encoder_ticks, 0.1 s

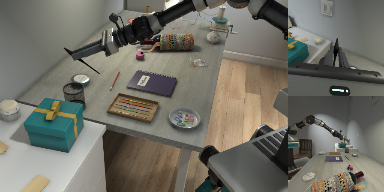R joints 65 63 33 67 106 11 37, 676 -564 223, 86 -35 -38, -38 -93 -1, 19. Torso joints 168. Camera 886 385 728, -38 -71 -59, -89 45 4
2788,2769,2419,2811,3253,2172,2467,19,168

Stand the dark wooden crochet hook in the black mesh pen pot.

2750,2789,2363,2807,3484,2286,2270,11,168
